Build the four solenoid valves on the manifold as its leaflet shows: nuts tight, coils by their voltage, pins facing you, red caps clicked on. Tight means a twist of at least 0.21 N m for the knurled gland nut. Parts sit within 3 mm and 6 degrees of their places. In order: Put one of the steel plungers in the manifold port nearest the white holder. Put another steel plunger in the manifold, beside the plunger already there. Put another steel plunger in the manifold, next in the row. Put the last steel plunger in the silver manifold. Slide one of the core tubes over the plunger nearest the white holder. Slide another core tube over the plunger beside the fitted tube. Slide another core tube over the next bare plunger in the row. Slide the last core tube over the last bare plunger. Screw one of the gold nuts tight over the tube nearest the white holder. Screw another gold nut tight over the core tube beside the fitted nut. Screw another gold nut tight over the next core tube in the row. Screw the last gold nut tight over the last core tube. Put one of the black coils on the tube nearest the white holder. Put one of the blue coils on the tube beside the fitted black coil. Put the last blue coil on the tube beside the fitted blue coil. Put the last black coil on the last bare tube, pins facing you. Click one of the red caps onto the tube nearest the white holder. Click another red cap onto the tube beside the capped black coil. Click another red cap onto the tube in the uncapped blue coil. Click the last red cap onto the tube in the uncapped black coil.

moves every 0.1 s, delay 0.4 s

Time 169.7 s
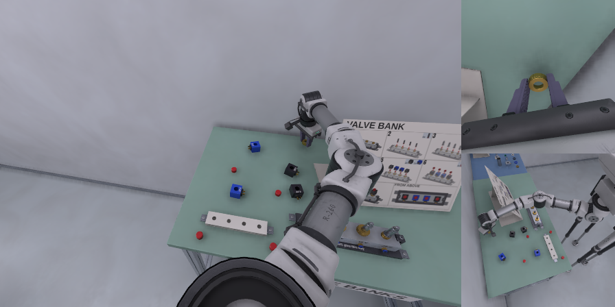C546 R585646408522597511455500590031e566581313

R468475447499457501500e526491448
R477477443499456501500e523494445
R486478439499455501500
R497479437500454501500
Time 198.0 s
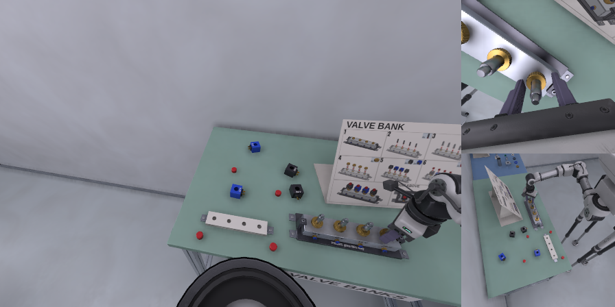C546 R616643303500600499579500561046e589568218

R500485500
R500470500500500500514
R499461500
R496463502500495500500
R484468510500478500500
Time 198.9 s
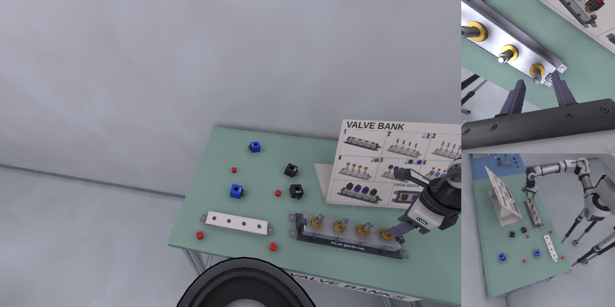C546 R615628303500600500578500563046e587561218

R457501527500448501500
R455506528500447500500
R453510528500447500500
R453515529500448500500
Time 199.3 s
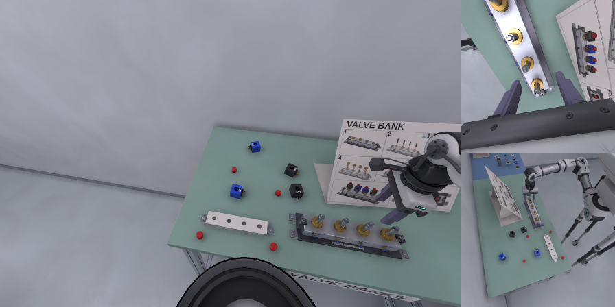C546 R601620312501600500522500597060e588560223

R455520531500448501500
R460526535500448501500
R465529537500450501500e503524546
R476527534501458500500
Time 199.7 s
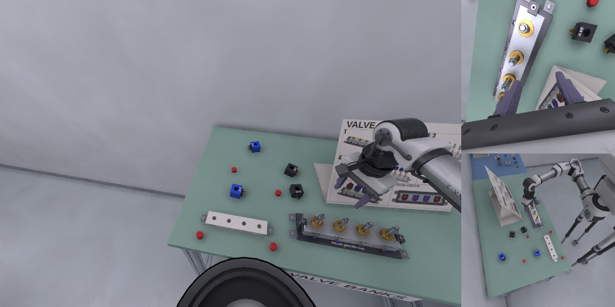C546 R582623324501600499448501585060e592563234

R487522528501469500500
R495512516501483500500
R499504506
hold
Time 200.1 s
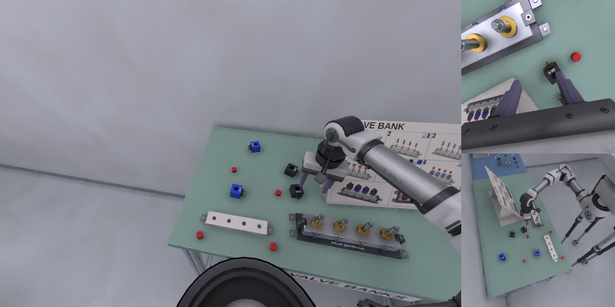C546 R565633338500600499403500525060e594570253

R500500500500500500500
R500500500
hold
R500502499
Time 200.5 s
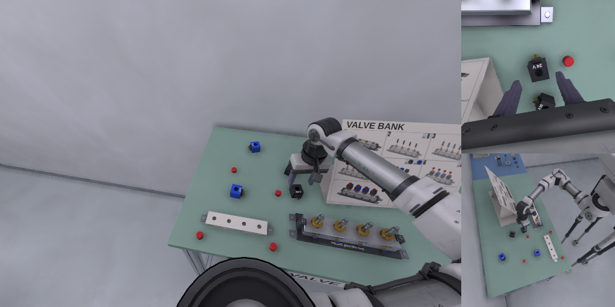C546 R561639346500600500400500496060e593575261

R499514498
R499527498500499500500
R499532498
R499528499
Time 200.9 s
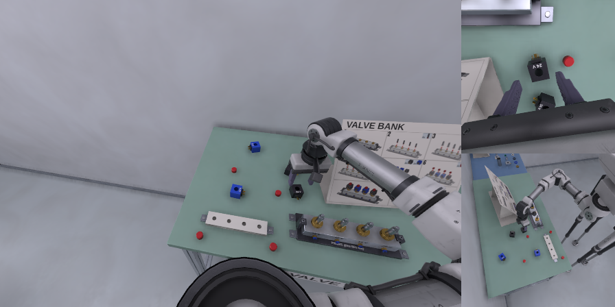C546 R561639346500600500400500496060e593575261

R500517500
hold
R500500500
R500499500500500500468
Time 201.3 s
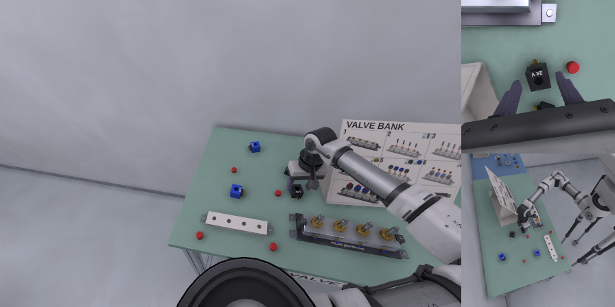C546 R561648345500600500400500495060e593579261

hold
R500500500
hold
hold
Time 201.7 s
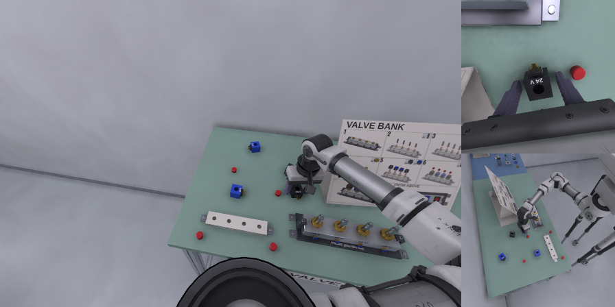C546 R561652345500600500400500495060e593581262

hold
hold
hold
R500485496500501500500
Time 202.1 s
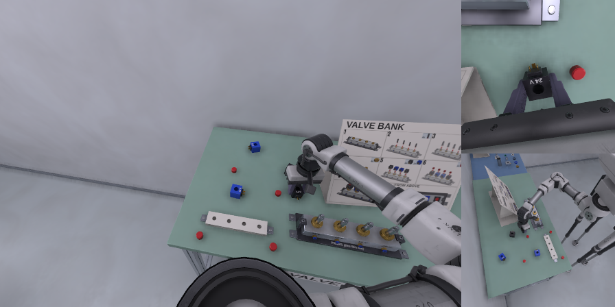C546 R561652345500600500400500495037e593581262

R500469491500503500500
R502458482500505500500
R503456473500508500500
R505457466500509500500
R508461462500508500500e498482459
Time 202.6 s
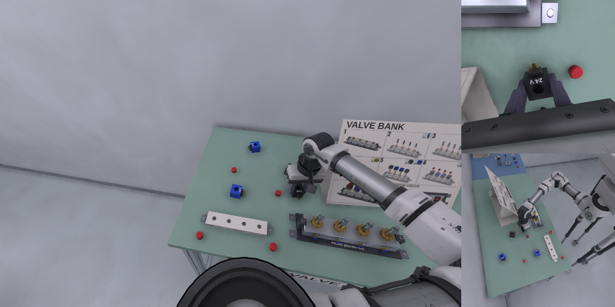C546 R561648344500600500400500496037e593580261

R510470457500508501500e496489452
R511480454499508501500e494494450
R510492460499506500500e493497456
R507501470499504500500
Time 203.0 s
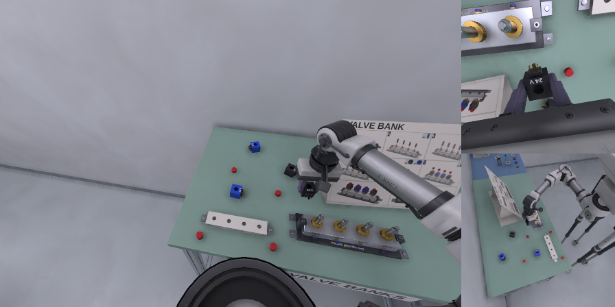C546 R563631332501600500400501507037e594570249

R504503484500503500500
hold
R500500499
hold
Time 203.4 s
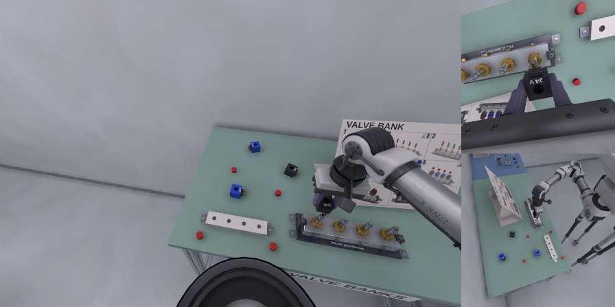C546 R567624315500600500401500517037e591566229

hold
R498502498500499500500
R497504497
R498508498
R499511499
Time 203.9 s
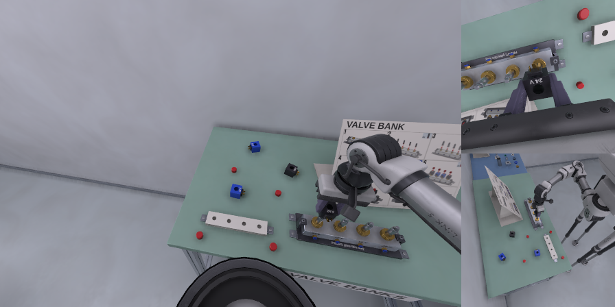C546 R567624312500600500402500519037e590567224

R500513500
R500512500
R500507500
hold
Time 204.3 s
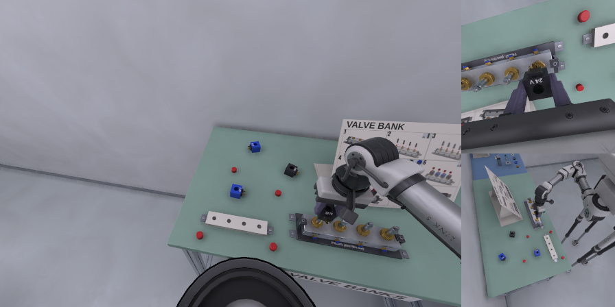C546 R567626311500600500402500518037e590568224

hold
R500507500
R500514500
R500517500
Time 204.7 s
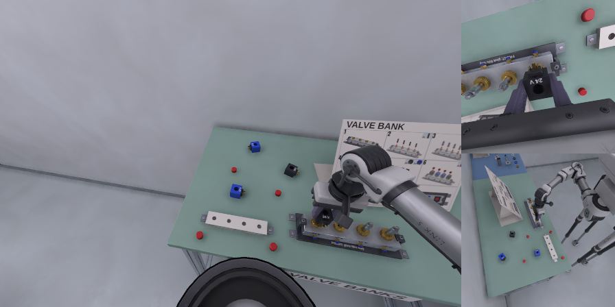C546 R566631311500600500402500518037e590570224

R500515500500500500513
R500509500
hold
hold
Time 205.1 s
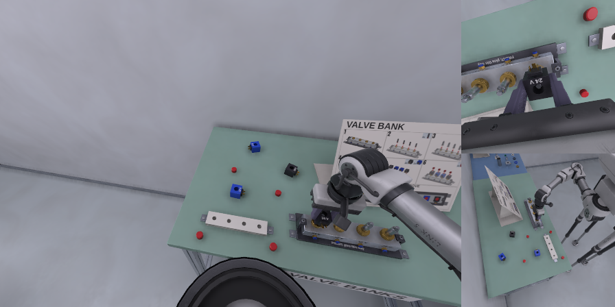C546 R566634311500600500402500518037e591571224

hold
hold
R499484500
R498469502500501500510
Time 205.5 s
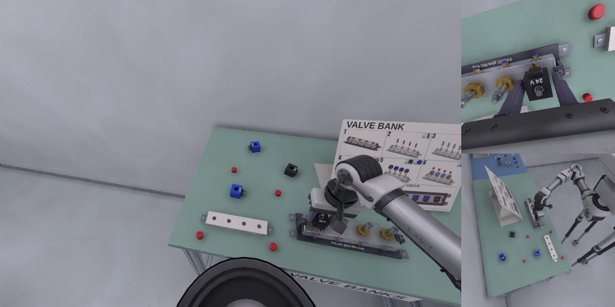C546 R567638311500600500402500518050e591573224

R494464513500506500500
R488470528500512500500
R481485545500519500500
R475499556500524500500
R471506560500525500500
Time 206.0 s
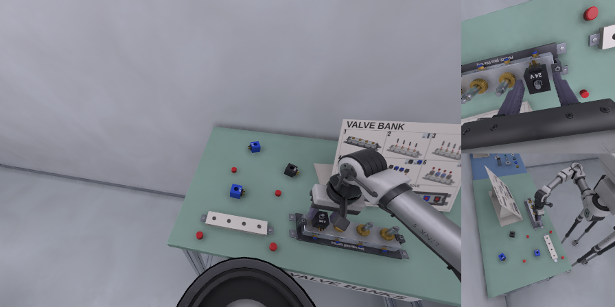C546 R566632311500600500402500519050e591570224

R471508561500524500500e495501573
R472510561500523500500
R473512562500523500500
R474513562501522500500
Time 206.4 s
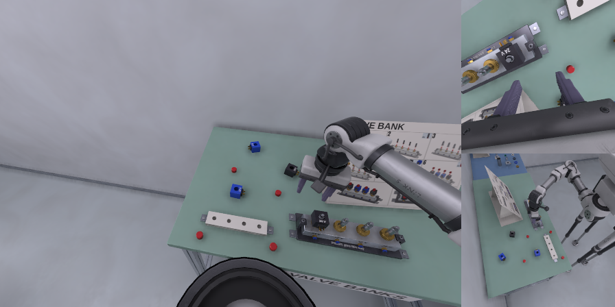C546 R559625328500600500410500543060e593564245

R475513562501522500500
R476513562500522500500
R476514562500522500500
R476515561501521499500
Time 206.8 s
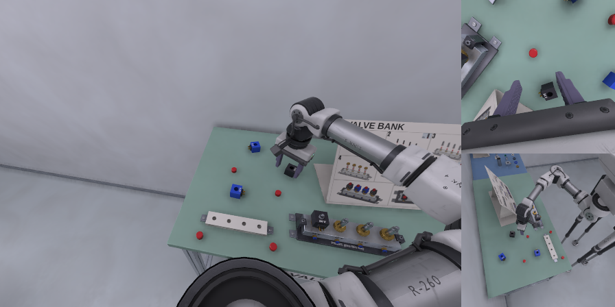C546 R547628354500600499430501571060e589564275

R478515559501521499500
R481513551501518500500
R486511539501514500500
R493506521501508499500
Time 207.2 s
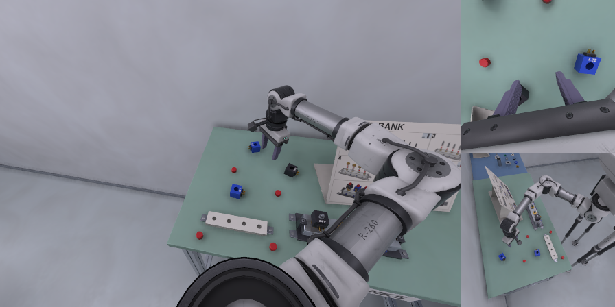C546 R536634381500600499456501590060e576567300

R499503507
hold
hold
hold
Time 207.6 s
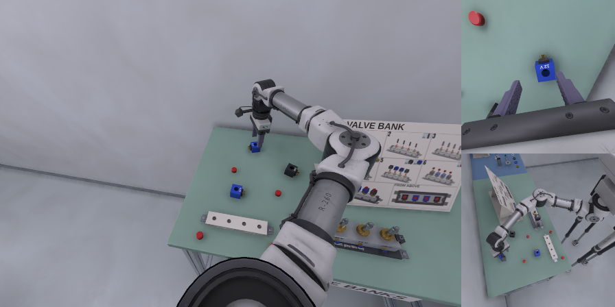C546 R528638402500600499481501598060e560572318

hold
R502514501
R503528501
R502533501
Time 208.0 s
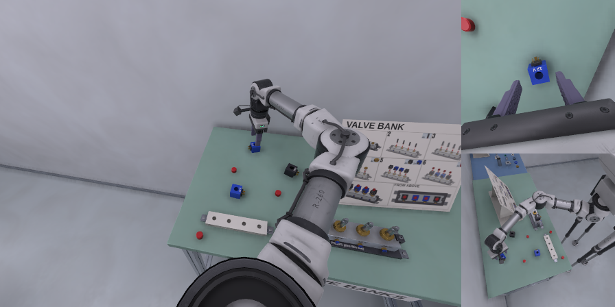C546 R528639404500600500483500599060e558573319

R501528500
R500516500
hold
hold
